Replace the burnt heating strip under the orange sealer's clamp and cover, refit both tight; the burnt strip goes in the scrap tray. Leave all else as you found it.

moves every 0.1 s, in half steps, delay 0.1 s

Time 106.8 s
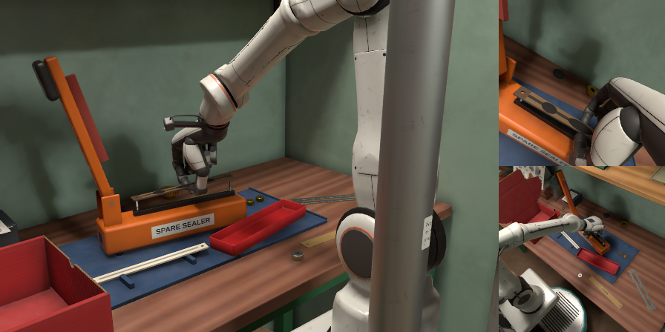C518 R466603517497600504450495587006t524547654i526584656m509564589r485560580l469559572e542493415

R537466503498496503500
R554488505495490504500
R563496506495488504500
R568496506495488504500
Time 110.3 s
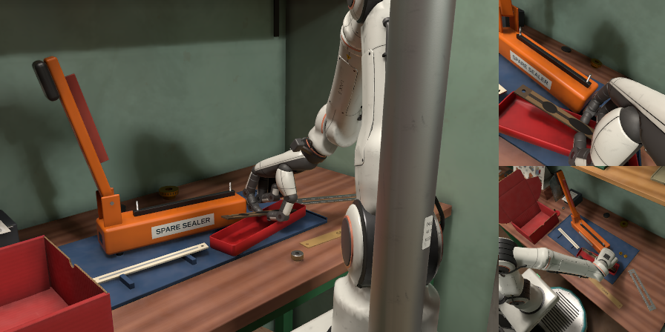C518 R508622520480597486429496570006t525547654i526584656m509564589r486561579l469559572e548496432

Rt500499500i500501500
Rt499499500
Rt499498500i500501500
Rt500498500i500502500
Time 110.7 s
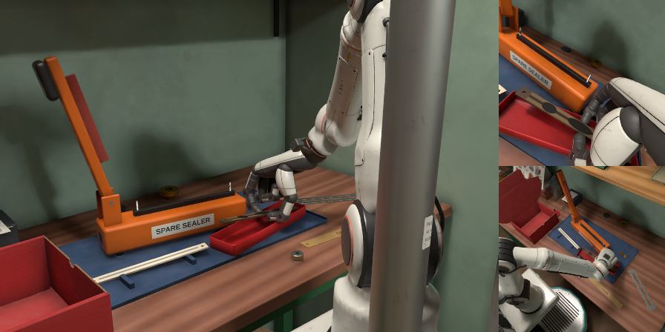C518 R508622520480597486429496570008t525545654i526586657m509564589r486561579l469559572e548496432

Rt500496499i500503499
Rt500496500i500503499
hold
Rt500498500
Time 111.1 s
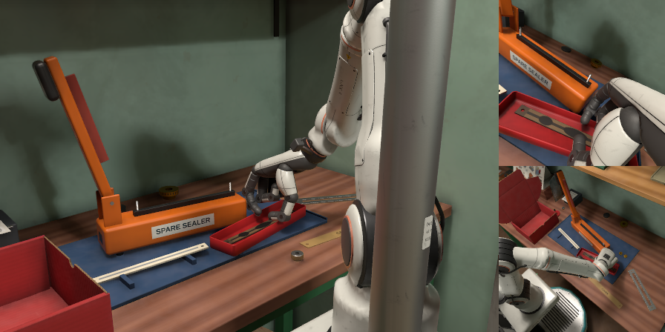C518 R508622520480597486429496570013t525542654i526589656m509564589r486561579l469559572e548496432

hold
R501498498r501500500l499500500
Rt500499501
R498496499t500500501
R498494499t500501500r499500500l501500500
R501484498t500502500i500501500m500499503r499499502l501500502
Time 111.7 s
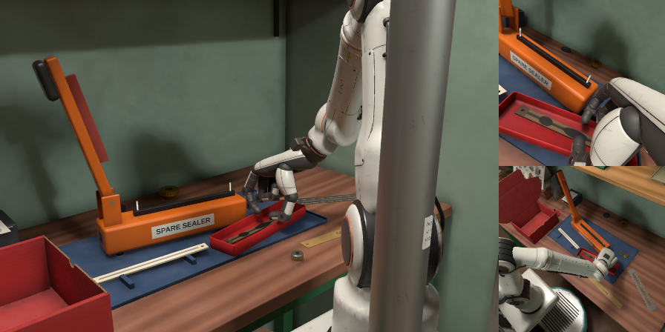C518 R508621520480597486429496570015t525540654i526590656m509564589r487560579l468559572e548496431

R501468498i499501500m500499508r499499505l502497507
R498442496m500499508r500498505l501498505
R491420492m499500509r500498509l501498507
R476410482502502497500m499499508r500500506l501499506
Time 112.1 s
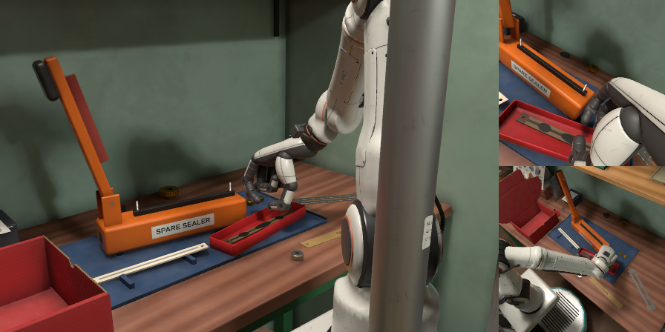C518 R507610519480597486429495571013t525542654i525591656m509562599r486558586l469557579e548494423

R458418465503506495500r500501505l501499506
R438444449506508494500m500500503r500500503l501500503
R425470439507510493500
R420488435508510491500r500499502
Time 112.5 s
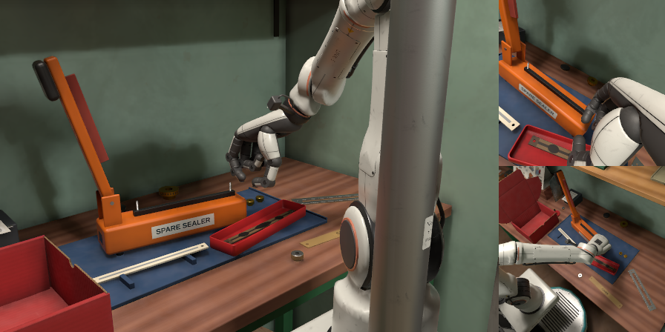C518 R497598511483598491433495574013t525542654i525591656m509562604r486558592l470556584e548492408

R424496438508508491500m500500501
R433500446506508494500r500499501
R443500455505508496500
R452500461505506496500
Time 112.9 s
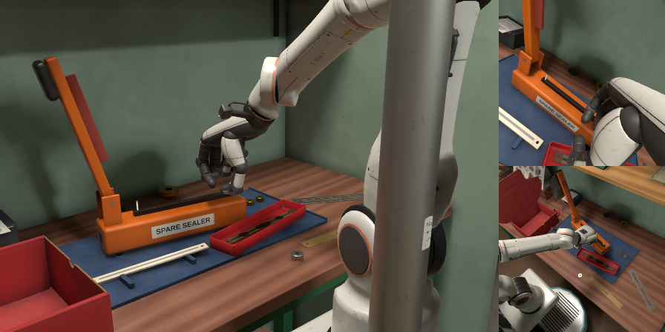C518 R481597499490599498438496578013t525542654i525591656m509561605r486557593l470556584e554493395

R453500462504506498500
R455502463504508498500
R460504466505506496500
R462504467505506496500
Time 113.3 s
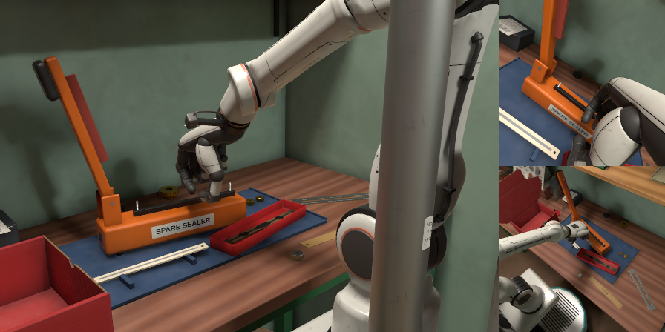C518 R470598491494600503442494581013t525542654i525591656m509561605r486557594l470556584e559494394

R462506467505506496500
R459510468505508496500
R457514467506508494500
R457516467507508493500
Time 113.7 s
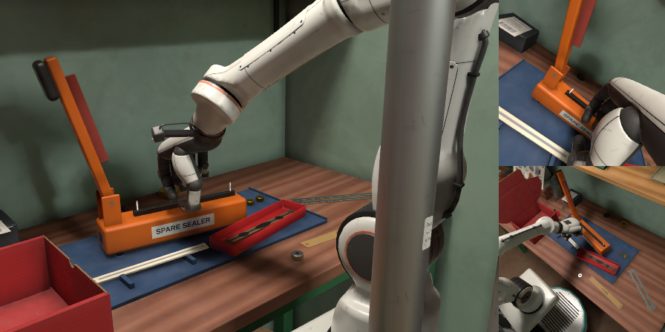C518 R462600484498600507446493584013t525542654i525591656m509561605r486557594l470556584e559493399

R455518466506508494500
R450534462504506498500
R448552459
R460564466
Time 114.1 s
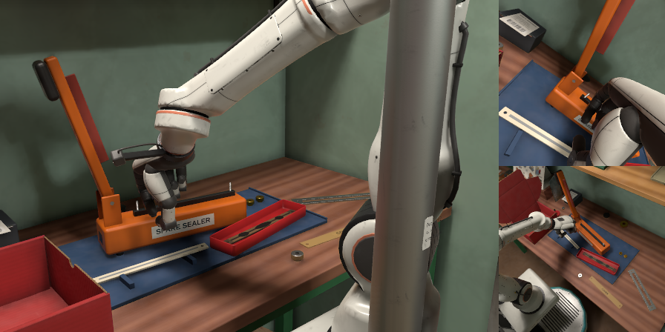C518 R453606477502599511450491586013t525542654i525591656m509561605r486557594l470556584e553492404

R477564480
R491556492
R499542497
R503524499
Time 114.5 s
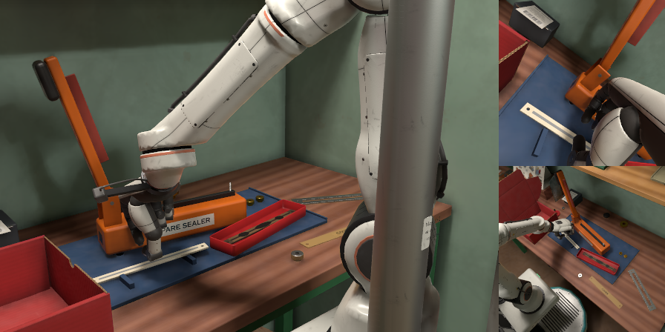C518 R448620473502599511450492586013t525542654i525591656m509561605r486557594l470556584e540493410

hold
hold
hold
hold
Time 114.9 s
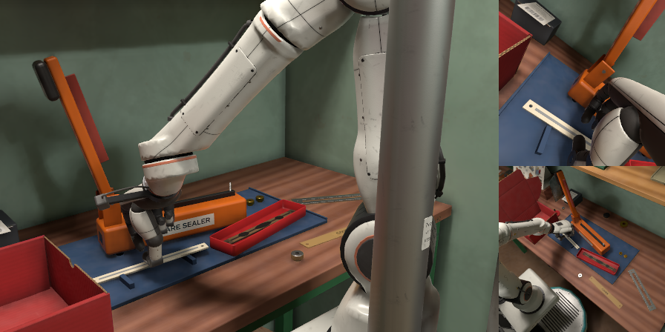C518 R448621473502599511450492586013t525542654i525591656m509561605r486557594l470556584e540493410

hold
R503498502
hold
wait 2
R502512504496500499500
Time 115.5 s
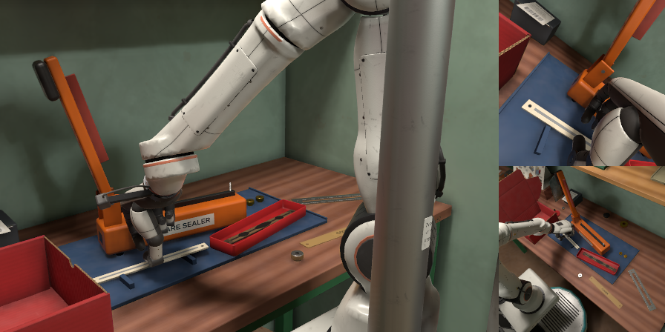C518 R448621473502599511450492586013t525542654i525591656m509561605r486557594l470556584e540493410

R501526506491500496500
R499530504
R502526501
R503514499499500502500
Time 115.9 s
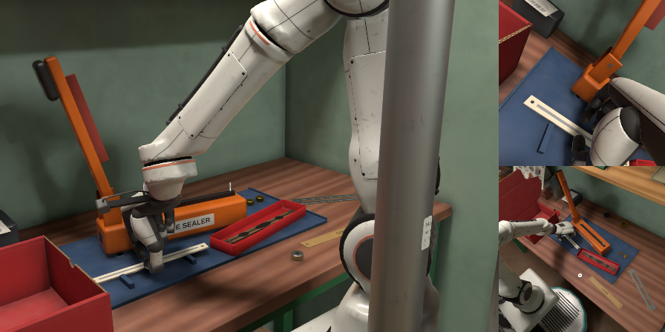C518 R448627473503600506449496586013t525542654i525591656m509561605r486557594l470556584e535493412

Ri500500501
R502498501500500500500
hold
hold
Rt499503501i500497500
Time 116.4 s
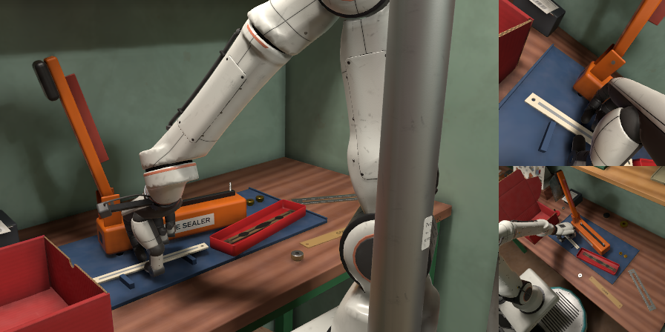C518 R448627474503600506450497586013t525542654i525591657m509561605r486557594l470556584e535493413

Rt499505501i500494500
hold
Rt500503500i501494500
Rt500497499i500497499
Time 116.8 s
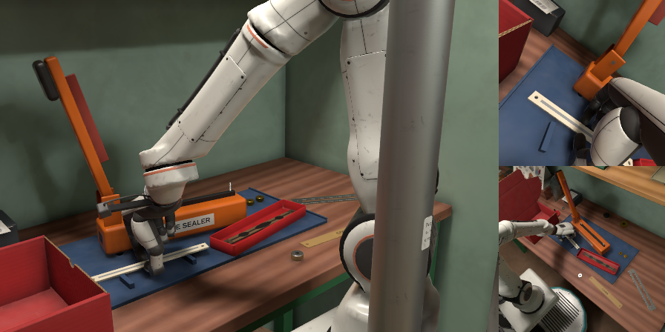C518 R448627473503600506450497586007t524546655i525587657m509561605r486557594l470556584e535493413

Rt501500499i501496498m500500499r500500499
Rt501505497i501494496m500500496r500500496l500500496
Rt501509497i501493496m500500495l501500496
Rm500500495r500500496l501501496
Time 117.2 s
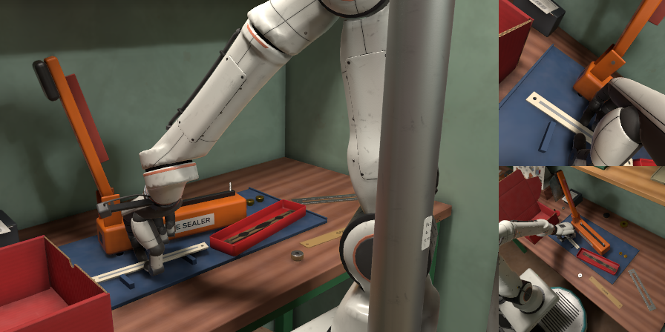C518 R448627474503600506450497586005t525546654i526584656m509562601r486557590l470556581e535493413

Rt500509497i501493497m500500495r500500496l501501496
Rm500500496r500500496
Rt501508497i501492497m500500496r500501496l500501497
Rt501508497m500500496r500501496l500501497
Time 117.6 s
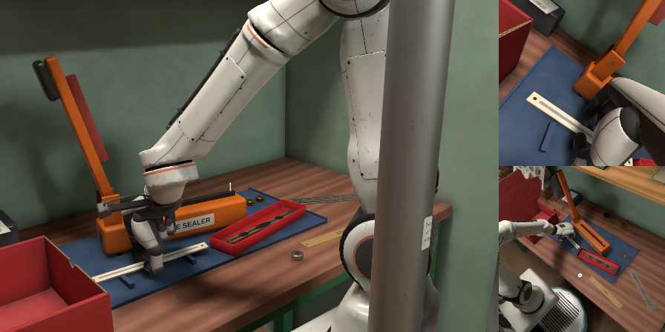C518 R448627473503600506450497586004t524547654i525584656m509562596r486557585l470557577e535493413

Rm500500496r500501496l500501497
Rm500501496r499501497l500501497
Rt501506498i501495498r499502498
Rt500503499i500497499m500501500r499502500l500500501
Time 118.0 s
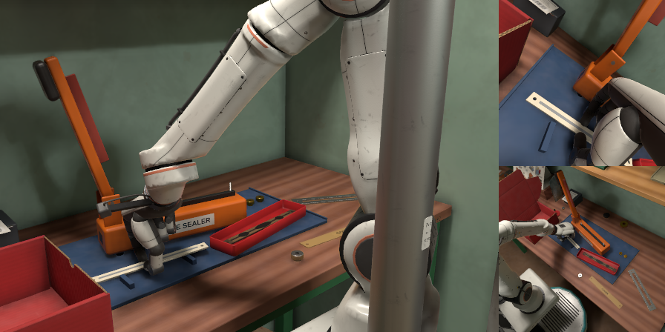C518 R448627474503600506450497586005t524547654i525584656m509562590r486558581l469559573e535493413

Rm500500504r500501503l501499503
hold
Rm500500504r500499503l501499503
hold
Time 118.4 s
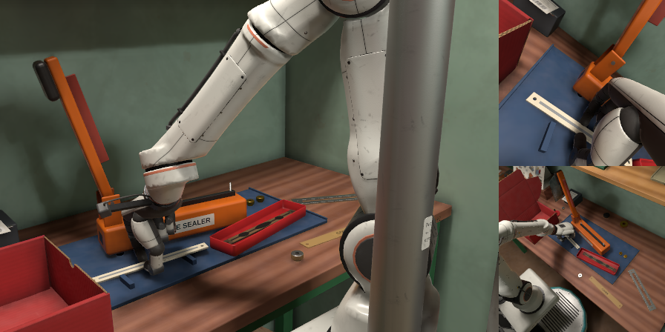C518 R448627474503600506450497586005t524547654i525584657m509562595r486559584l470558577e535493413

hold
Rt501503499m500500502r500500501
hold
R502484501
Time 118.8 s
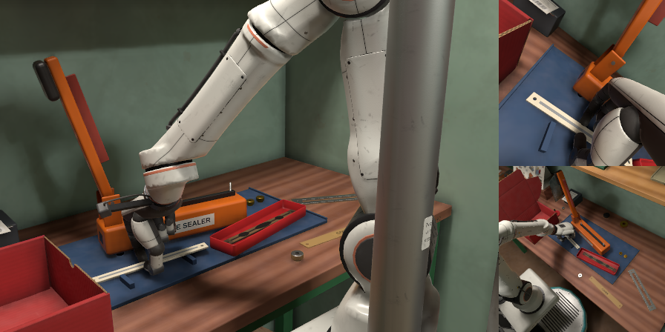C518 R448627474503600506450497586005t525547654i525584657m509562597r486558586l470557578e535493413

R502460501
R500432500l500500501
R501408498
R505396503
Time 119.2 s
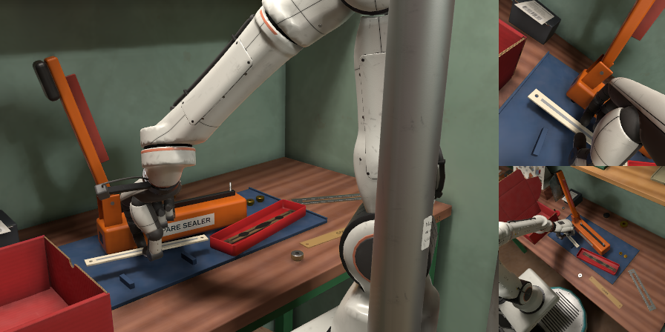C518 R448614474503600506450496586005t525546654i525584657m509562597r486559586l469557579e544492408

R509396511t500504499
R524416533
R547458563497500501500
R562488584496500502500
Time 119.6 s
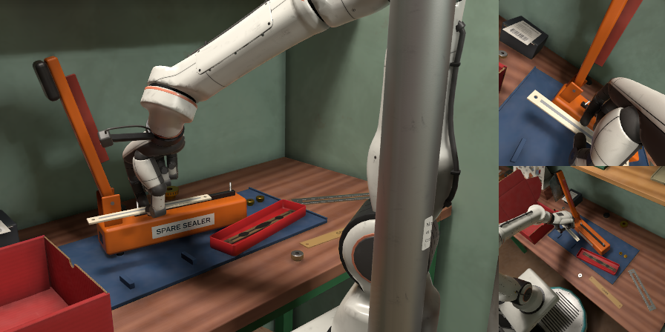C518 R453597481502600505449497586005t524547655i525584657m509562597r486559586l469557579e554492403

R567498590498502503500
R557498591499502504500
R540498596
R514500591501500503500
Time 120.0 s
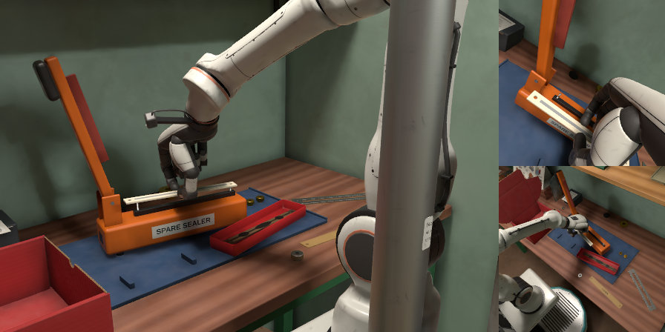C518 R464597498500600503450497586005t524547655i525584657m509562597r486559586l469557579e552492403

R494500582
R485504562502502501500
R487514542
R493516522
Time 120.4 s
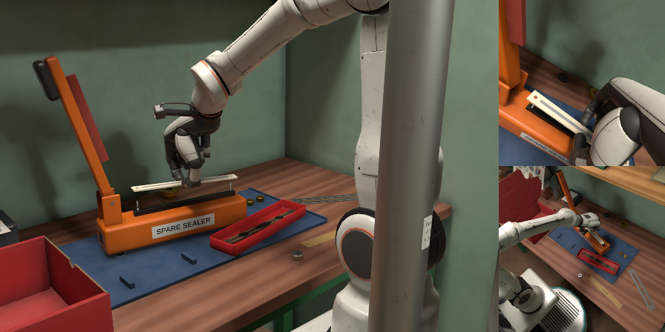C518 R462598513498600502450497587005t524547655i525584657m509562597r486559586l469557579e544492412

R497508508
hold
hold
hold
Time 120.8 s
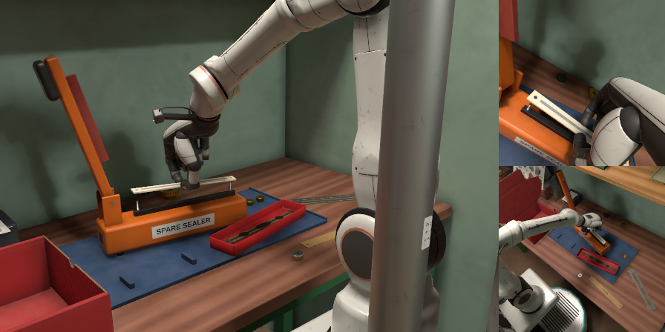C518 R462600515498600503450497587005t524547655i525584657m509562597r486559586l469557579e542493415

hold
hold
R501498498
hold
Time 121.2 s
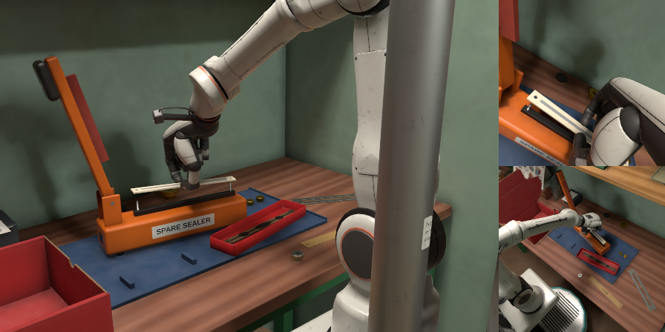C518 R461600515498600503450496587005t524547655i525584657m509562597r486559586l469557579e542493415

hold
R499506497501500496500
R499512497500498493500
R499514497501498491500
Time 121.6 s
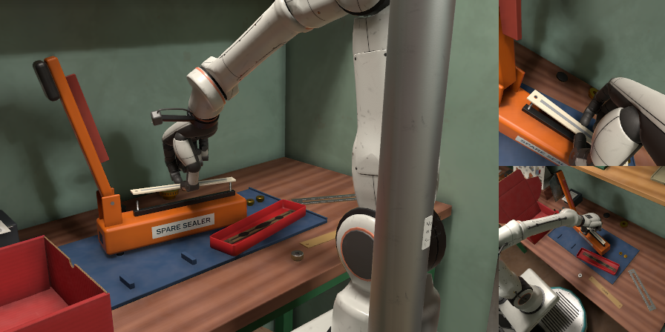C518 R461601515501600503450498586005t524547655i525584657m509562597r486559586l469557579e541493416

R498510499503500492500
R498506499502500494500
hold
hold
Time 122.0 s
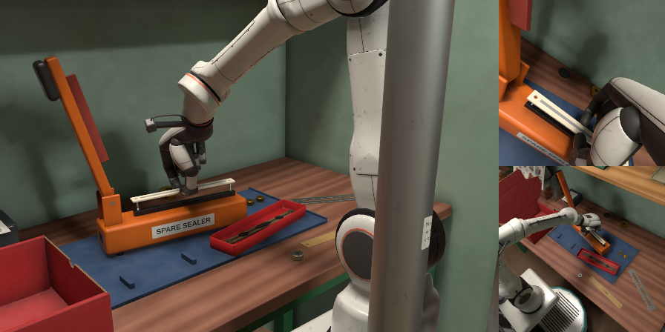C518 R461603515506600504450499586005t524547655i525584657m509562597r486559586l469557579e539493417

R503498499
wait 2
R503498499
R504498501
R504500501
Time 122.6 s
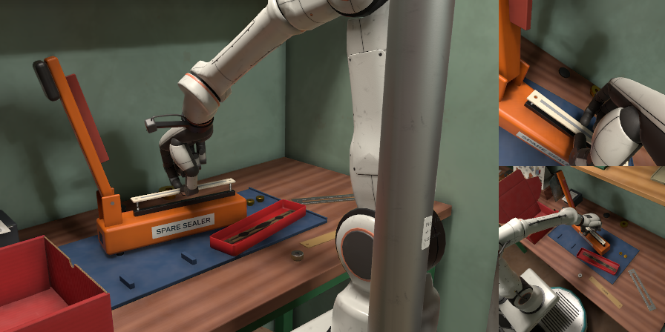C518 R461603515506600504449499586005t524547655i525584657m509562597r486559586l469557579e539493417

R504502501
R503504499
R501504498
R501504498
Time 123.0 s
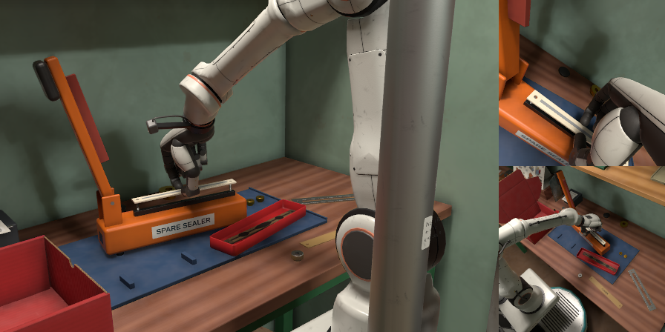C518 R462604515506600504449499586005t524547655i525584657m509562597r486559586l469557579e539493417

hold
hold
hold
R503500499
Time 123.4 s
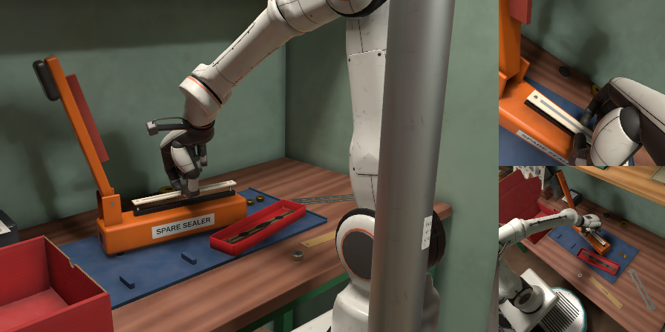C518 R462604515506600504449499586005t524547655i525584657m509562597r486559586l469557579e539493417

R503504499
R500508500
R500510500
R501510498
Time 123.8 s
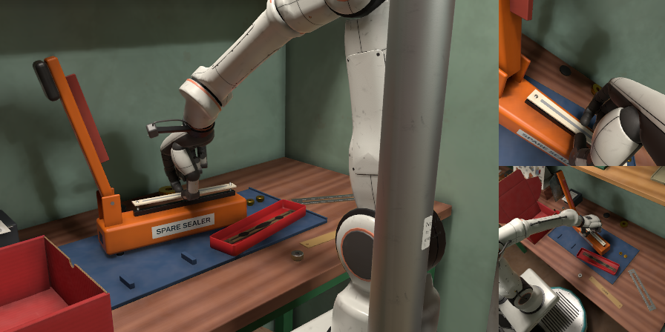C518 R462606515506600504449500586005t524547655i525584657m509562597r486559586l469557579e538493418

R503508499
R502508501
R502508501
R501510498
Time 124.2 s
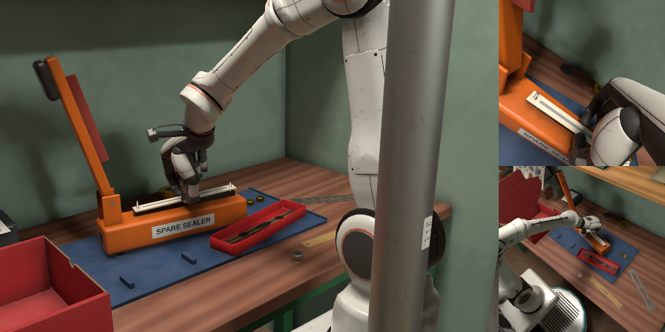C518 R462608515506600504449499586005t524547655i525584657m509562597r486559586l469557579e538494419

R501510498
R503498499
R503496499
hold
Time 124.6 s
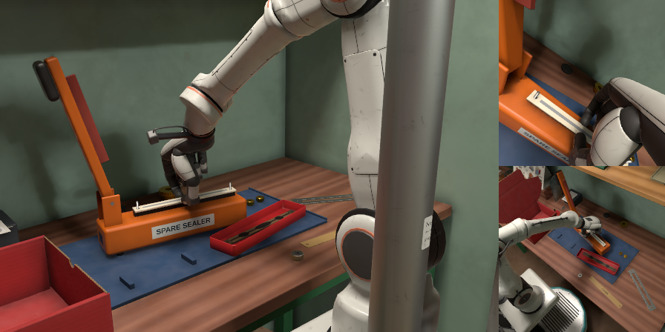C518 R462608515506600504450499586005t525547655i525584656m509562597r486559586l469557579e538494419

hold
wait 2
R501498498i500497500
Rt500501500i500499500
Rt500499500i500501500
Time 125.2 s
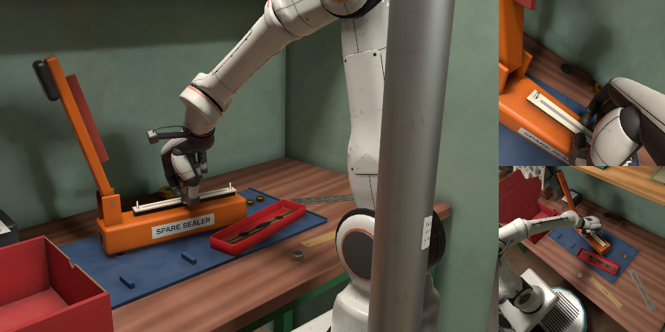C518 R462608515506600504449499586005t525547655i525584657m509562597r486559586l469557579e538494419

Rt500498500i500501499
Rt500497500i500502499
Rt500497500i500503500
Rt500494500i499507500m500500502r500500502l500500501
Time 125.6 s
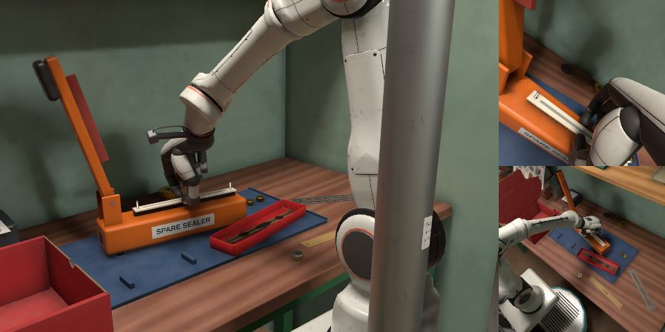C518 R462608515506600504449499586009t524544655i525587656m509562597r486559586l469557579e538494419

Rt500493500i499509500m500500503r500500503l500500502
Ri499507500m500499506r500498504l500500502
Rm500500505r500498504l500500502
Rm500500504r500500503l501500502
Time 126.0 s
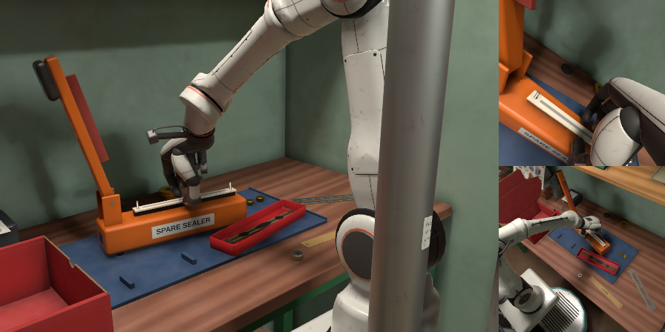C518 R462608515506600504449499586019t524538655i524595656m509562602r486557590l469557581e538494419

Rr500500503
Rl501499502
Rm500500501
R503496499
Rl500499501
R501492498
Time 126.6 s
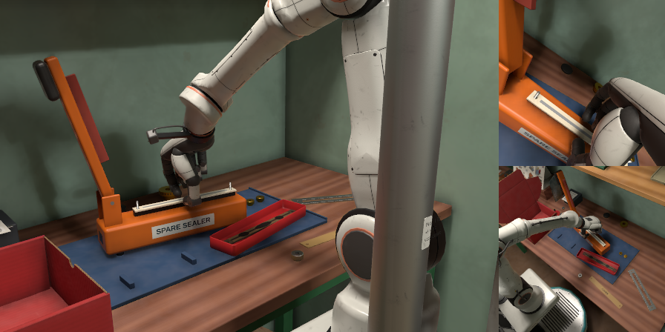C518 R462608515506600504449499586020t524537655i524596657m509562605r486557594l470556584e538494419

R501480498
R510466499
R538454501
R567450501499498502500
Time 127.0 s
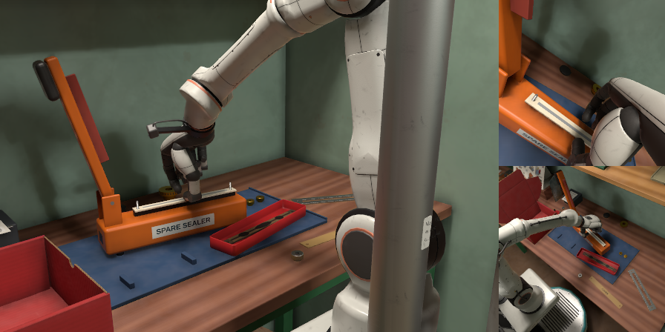C518 R462604515506600504449499586020t524537655i524596657m509562605r486557594l469555584e539493417

R593464501
R607484501499498502500
R613494503498498503500
R613498503
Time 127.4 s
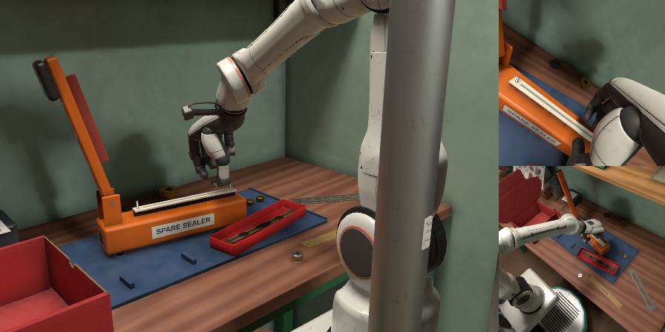C518 R481597515504600504448498585020t524537655i524596657m509562605r486557594l469555584e548492406

R616500502497498501500
R614502501497496501500
R613504503500496500500
R614510501500498500500
